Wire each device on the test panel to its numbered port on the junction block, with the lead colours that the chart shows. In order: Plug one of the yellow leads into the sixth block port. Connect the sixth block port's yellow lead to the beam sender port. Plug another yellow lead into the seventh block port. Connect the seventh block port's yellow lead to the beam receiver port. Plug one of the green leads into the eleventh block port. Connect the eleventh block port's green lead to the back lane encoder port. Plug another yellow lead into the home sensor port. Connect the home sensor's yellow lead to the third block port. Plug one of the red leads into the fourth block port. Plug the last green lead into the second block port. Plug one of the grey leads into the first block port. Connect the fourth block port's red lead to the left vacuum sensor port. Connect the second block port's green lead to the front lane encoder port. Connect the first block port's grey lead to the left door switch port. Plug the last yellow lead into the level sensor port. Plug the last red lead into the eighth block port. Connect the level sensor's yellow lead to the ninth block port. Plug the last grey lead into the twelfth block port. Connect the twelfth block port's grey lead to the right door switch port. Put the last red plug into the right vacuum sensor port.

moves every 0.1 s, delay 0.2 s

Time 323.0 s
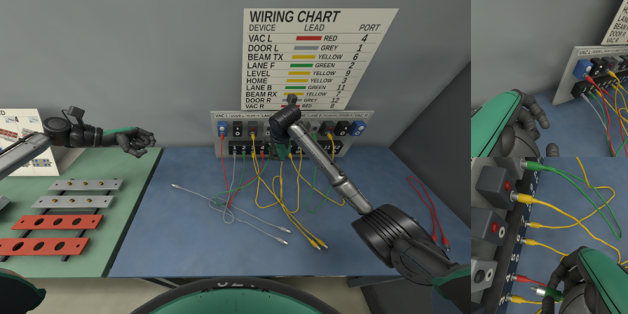C546 R530605365453572552580560490002t518534606i519556608m506545562r490543555l478542550e578585279 L426593347573566479477495403011t518472606i517435608m506457574r490460566l479461560e378559250 E500545

Rt502515492i504483488
Rt501510495i503487492
Rt501507497i502490494m500500499
R500499502
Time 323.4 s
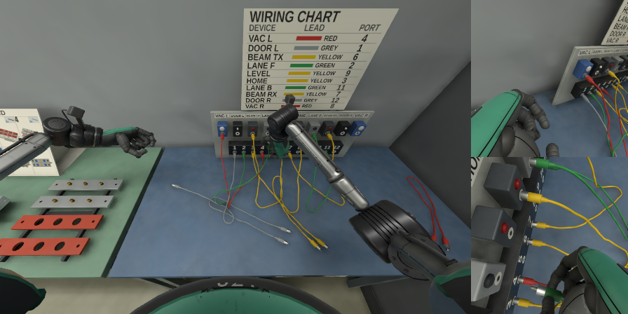C546 R530606367453571552580560490002t517534606i518556608m506545562r490543555l478542550e577585279 L426593347573566479477495403011t518472606i517435608m506457574r490460566l479461560e378559250 E500545

R501499509501500500500
R501499517502500500500m500500501
R502499520503500500500
R502498519
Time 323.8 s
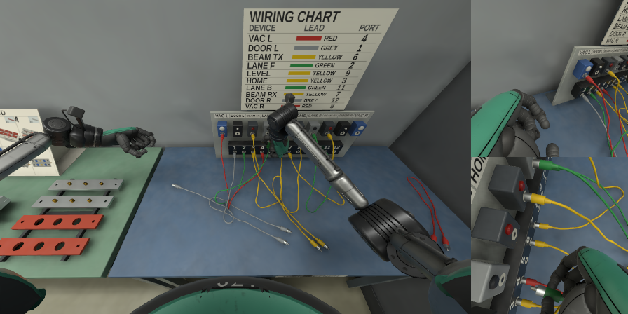C546 R530606371453571553580560491002t518533607i518556608m506545562r490543555l478542550e576584281 L426593347573566479477495403011t518472606i517435608m506457574r490460566l479461560e378559250 E500545

R501498515t501509495i503488492
R500499511501500500500t501507496i502490494
R500500508
R500500506
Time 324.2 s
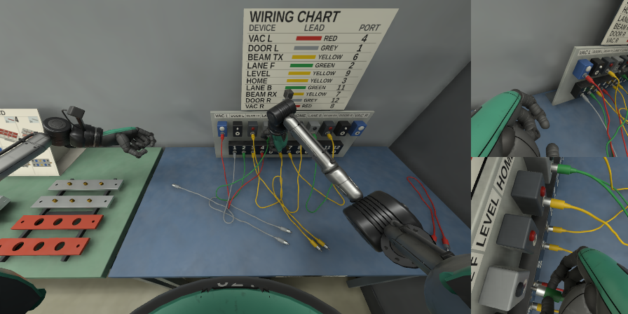C546 R530605377453570554580560492002t518533606i518556608m506545563r490543555l478542550e574582284 L426593347573566479477495403011t518472606i517435608m506457574r490460566l479461560e378559250 E500545

R501499505
R501499505
Rt501508496i503489493
Rt502510495i503487492
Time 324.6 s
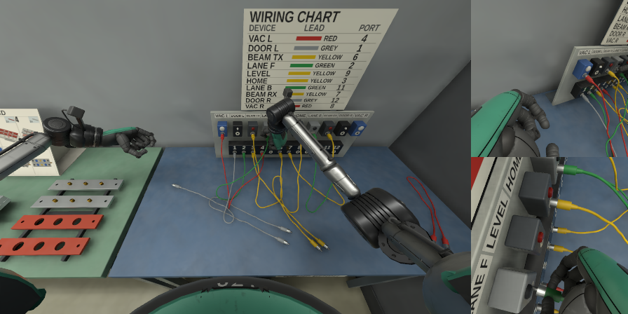C546 R531605380453570554580560492002t517534606i518556608m506545563r490543555l478542550e573581285 L426593347573566480477495403011t518472606i517435608m506457574r490460566l479461560e379559251 E500545

Rt502512495i500485491
Rt502513493i498484489
Rt504516492i503482488
Rt504517491i503481487
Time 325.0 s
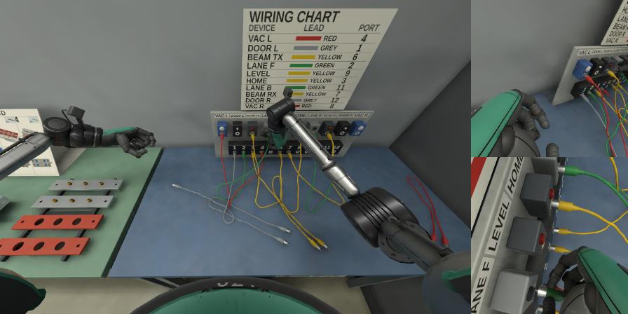C546 R531605380453569555580560492002t516534606i519556608m506545563r490543555l478542550e573581285 L426593347573566479477495403011t518472606i517435608m506457574r490460566l479461560e378559250 E500545

hold
R500499503
R501497505
R500496508
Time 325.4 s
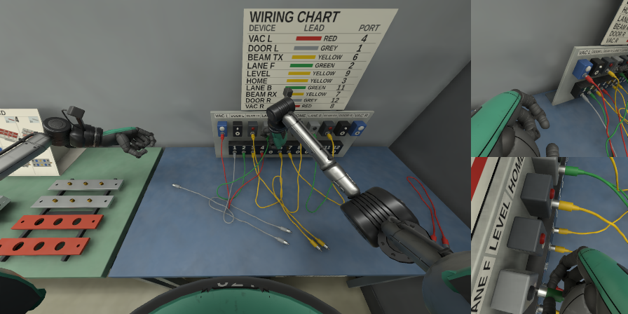C546 R531605380453570555580560492001t516534606i519556608m506545563r490543555l478542550e573581285 L426593347573566479477495403011t518472606i517435608m506457574r490460566l479461560e378559250 E500545

R500496510
R499497511
R499497512
R499497510
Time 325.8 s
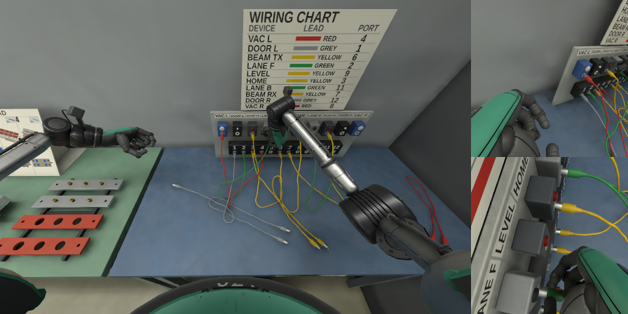C546 R531605382453570554580560492001t515535606i519556608m506545563r490543555l478542550e572580287 L426593347573566480477495403011t518472606i517435608m506457574r490460566l479461560e378559251 E500545

hold
R499498505
R500499501
R499500500
